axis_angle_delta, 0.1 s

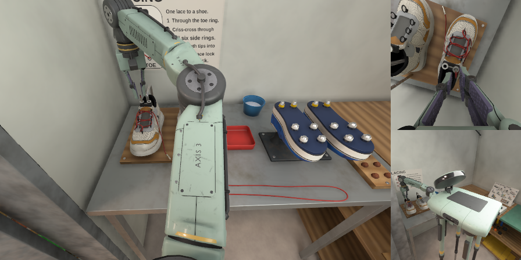R 854 4 196, 0 0 -100, -5 100 0, 16. Base. Head -17 41. Camera 236 -25 517, 72 -22 -66, -29 -96 0

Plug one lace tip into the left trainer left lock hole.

position: -0.1 0.0 0.3; rotation: 0.00 0.02 -1.00 0.3
base: 0.0 0.0 0.0
